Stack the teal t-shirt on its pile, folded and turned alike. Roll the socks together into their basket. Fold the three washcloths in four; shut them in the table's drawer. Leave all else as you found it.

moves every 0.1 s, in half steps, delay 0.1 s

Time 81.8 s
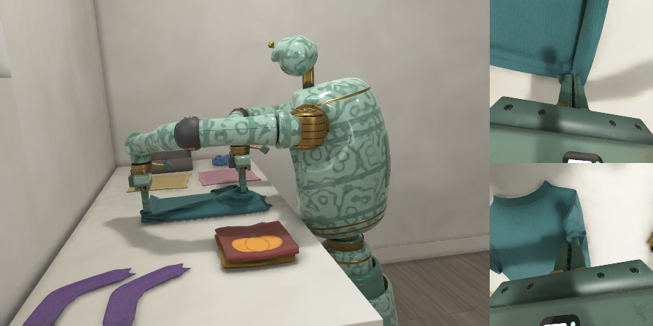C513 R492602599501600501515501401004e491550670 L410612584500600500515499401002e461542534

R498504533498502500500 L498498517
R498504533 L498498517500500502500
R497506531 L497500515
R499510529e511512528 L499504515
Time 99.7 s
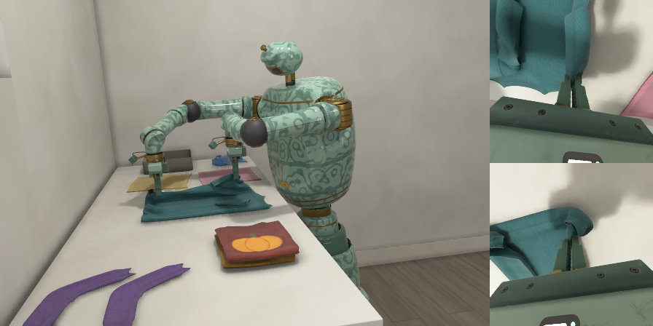C513 R411611632501600500485500599005e438541697 L484605647500600500485500599005e505550579

R502498489 L503498483
L502498492
hold
hold
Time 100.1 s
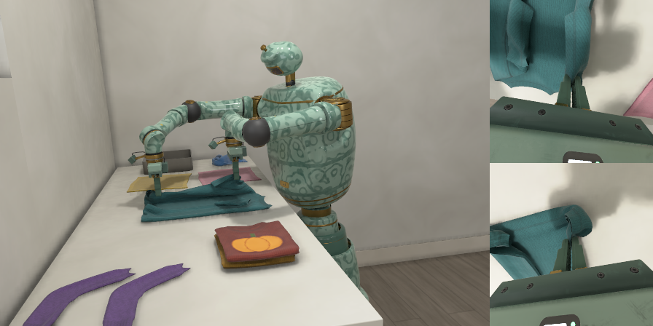C513 R411611630501600500485500599005e439541694 L485604644501600500485501599005e506550575

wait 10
R503498495501500503500 L503500490
R503498490 L504500481
R505498484 L506502471
R504498481 L508502467502500501500
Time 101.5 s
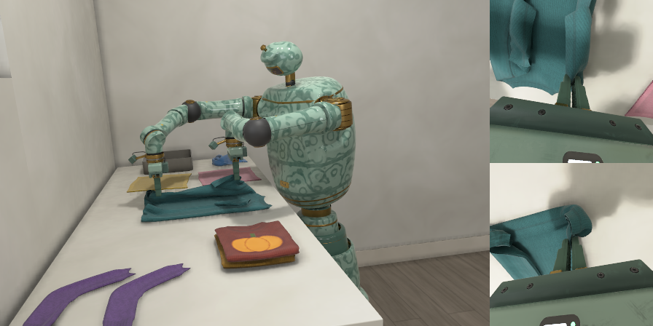C513 R412611629500600501485499599005e439541693 L485604642501600499485501599005e507549573

R502498480 L508504467
R504500481499500502500 L507506469
R504504481 L505510468
R503506483 L505514468
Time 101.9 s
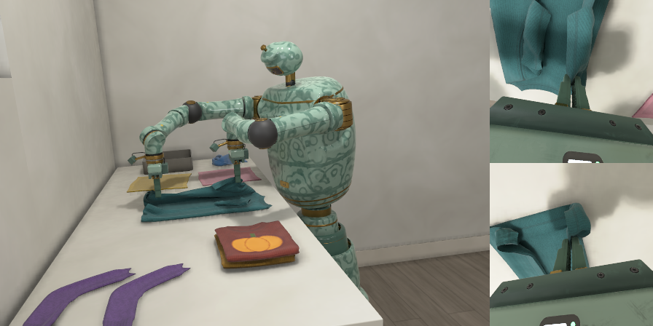C513 R412611625500600501485499599005e441541689 L486605635500600500485500599005e511550567

R503510483 L507520469
R502514485 L506524474
R503516488 L505528480
R501516491 L503528483499502502500e513524489
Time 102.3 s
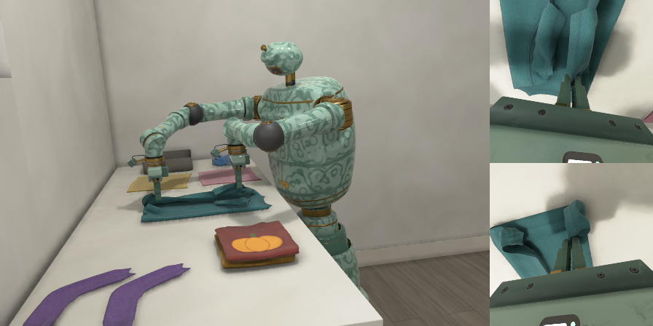C513 R413613621499600500485499599005e442543685 L487610629500600500485500599005e515552562

R501516494 L503530488e512526491
R501516494 L503532490500500500500e509520493
R502514497 L503528495
R501510498 L502518497
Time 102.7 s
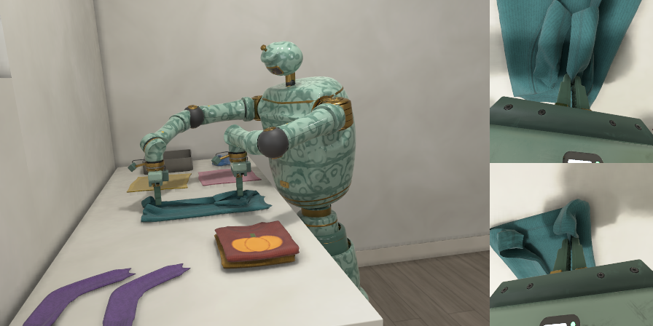C513 R413617619499600500485500599005e443546683 L488616626500600500486500599005e518557560

R500504500 L501508498
hold
hold
hold
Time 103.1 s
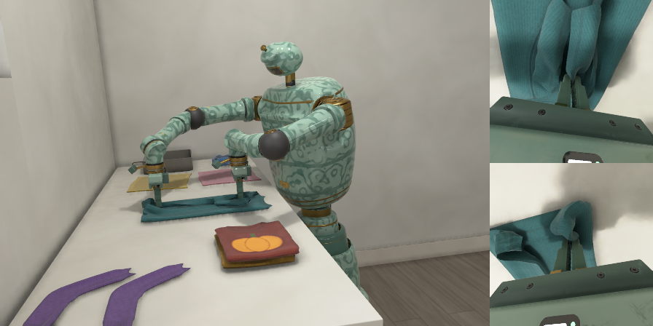C513 R413618619499600500485500599005e443547683 L488619625500600500486500599005e518558559

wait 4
R500498500500500500510 L500498500500500500511
R500494500500500500517 L500494500500500500519
R502478501 L502476501
R502460501 L502458501
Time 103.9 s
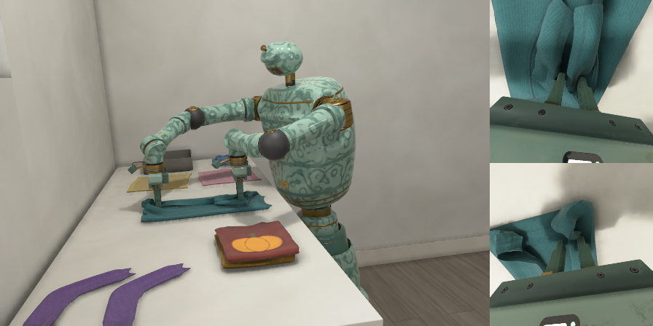C513 R413618619499600500485499599022e443547682 L488619625500600500486500599024e518558559

R502452501500506500500 L500450500500496500500
R502454501500510500504 L501452498500490500503
R501460503500514500500 L498458492500484500500
R501464503500518500500 L495464485500480500500
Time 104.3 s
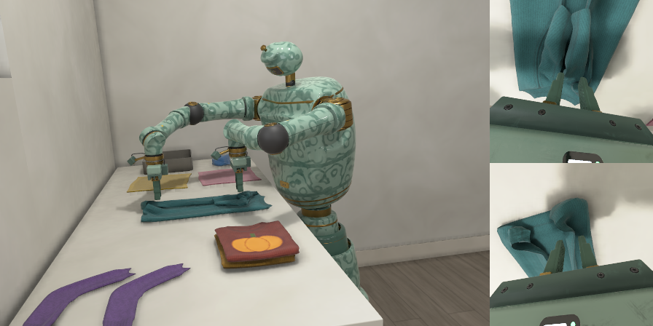C513 R413609619499600500489500599026e443541684 L488609625500600500482500598027e518552559

R503468502500522500500 L493468477500480500500
R503470502500522500504 L492470470500480500504
R504472505500520500500 L490472462500478500500
R503474507500520500500 L487472455498478499500
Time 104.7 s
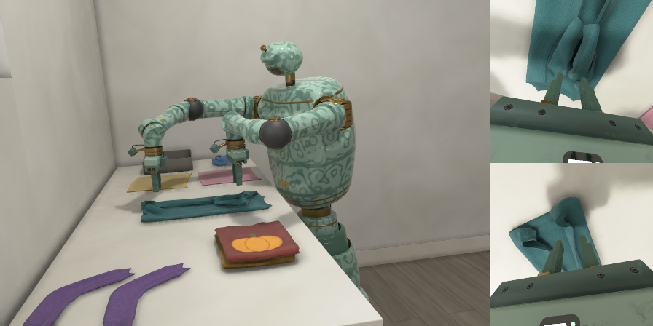C513 R413602620500600500504500600030e442537685 L486602620500600500468499595031e520549556

R503474507499520502500 L484476449498480499500
R505476508498520499505 L481478442500480500504
R505478508498520499500 L481480435500480500500
R507482509500520500500 L479482429500480500500
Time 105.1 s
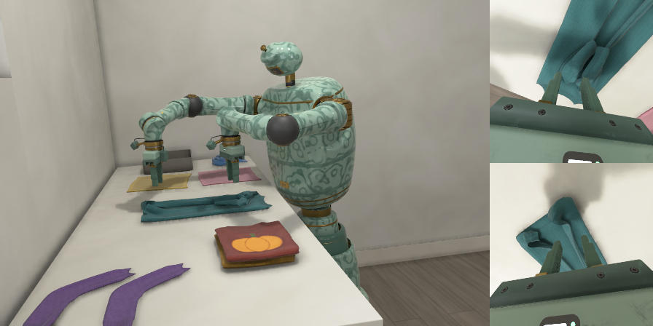C513 R414597621500600500518500598035e442534687 L482597609500600500454500589035e525545550

R506484510500522500500 L477484421499480502500
R507486511500522500504 L474486415499478502504
R507490511500520500500 L473490409498480499500
R507492511500518500500 L471492408498480499500
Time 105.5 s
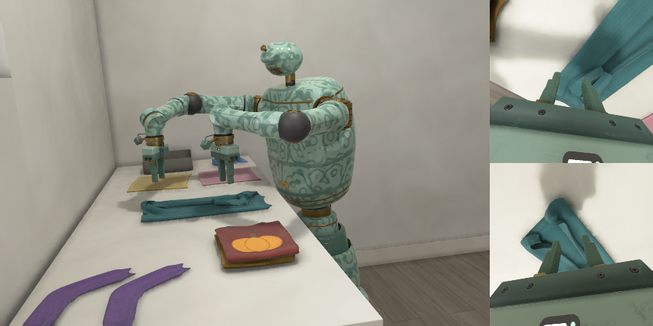C513 R415594623500600500534500594039e441532690 L477594593499600500441499581039e533543545

R506496510500516500500 L476494423500484500500
R506498506500510500500 L484496444499490502500
R504498505500506500500 L493498473497494501500
L498500492
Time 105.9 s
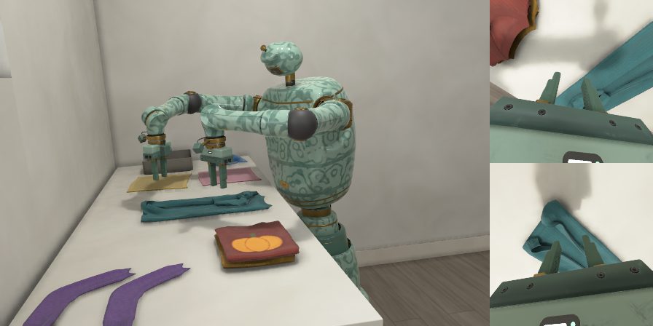C513 R416593625500600500544500590039e440531693 L472593576500600501432500573039e537541543

hold
R500500500
B500501499
B501507491
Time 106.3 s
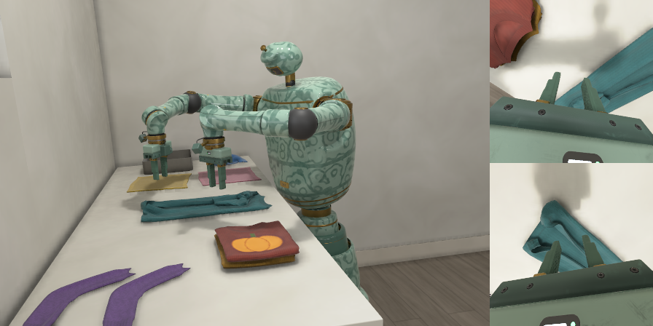C513 R416593625500600500545500589039e440531693 L472593575500600500431500572039e537541543

B503518477
B506530460
B509540446
B511548436
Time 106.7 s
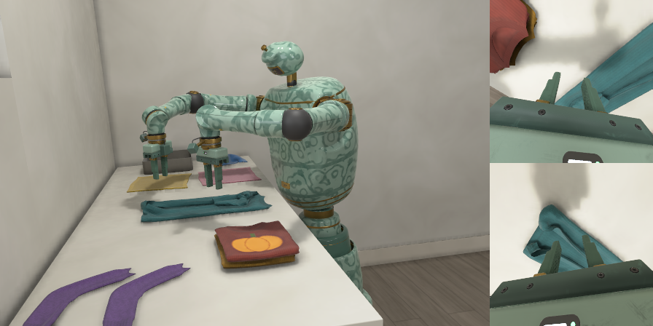C513 R416593628500600500551500586039e444531694 L468593575500600499436501577039e531541538

B511551431
B511551431
R502498501 B511548435
B509541445
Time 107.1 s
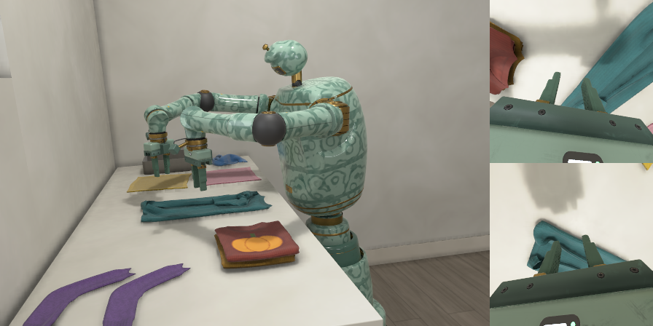C513 R415593638500600500566500575039e456531697 L456593575500600500452500588039e511541527

B507532458
B504520474
hold
hold
